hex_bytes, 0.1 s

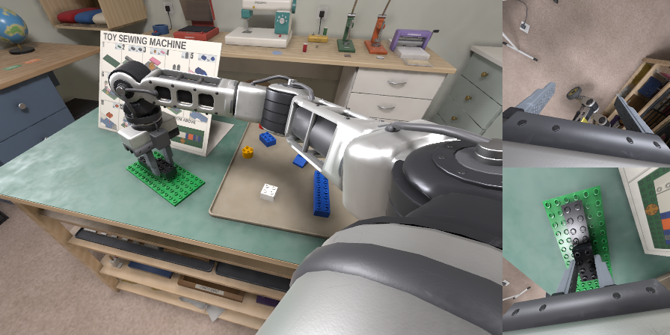R -221 365 412, 0 100 0, 61 0 79, 30. L -512 284 -250, 0 100 0, -5 0 100, 110. Base. Head -47 42. Camera 407, 0 67 74, 100 0 0

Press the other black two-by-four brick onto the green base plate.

8057FD82A800800800D07800800800800800800000800800800800800
